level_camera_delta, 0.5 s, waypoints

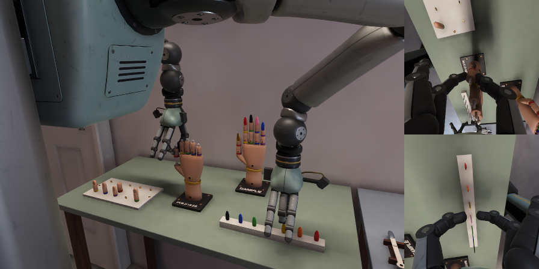R 196 406 583, -4 100 -8, -44 -9 -90, 16, tips 0 -18 129, 23 103 129, 0 16 131, -23 103 129. L -104 285 831, -2 100 -3, 66 3 75, 11, tips 0 14 144, 23 -82 144, 0 -14 146, -23 -87 141. Base. Camera 473, -1 27 96, 100 5 0

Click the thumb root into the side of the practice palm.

R499500500501500499501t500500500i500499500m500500500r500500500 L501520500497502503490t500467480i500500500m500550458r500499500 B500500500
